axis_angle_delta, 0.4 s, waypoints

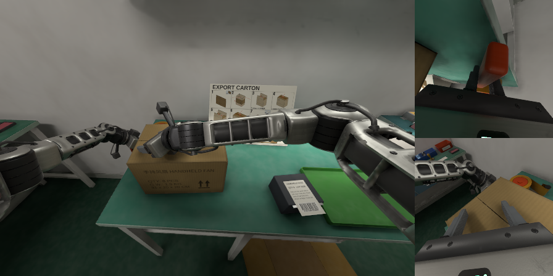R 457 184 209, 47 72 -51, 84 -54 0, 76. L 640 312 21, 49 -43 -75, 66 75 0, 22. Base. Head 0 42. Camera 122 0 524, 74 0 -67, 0 -100 0

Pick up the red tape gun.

right position: 0.0 -0.2 -1.0; rotation: -0.89 0.46 0.02 1.5
left position: 0.1 0.0 2.7; rotation: 0.55 0.83 0.07 0.1; gripper: 0.0
base: 0.0 0.0 0.0
head: -0.1 0.0
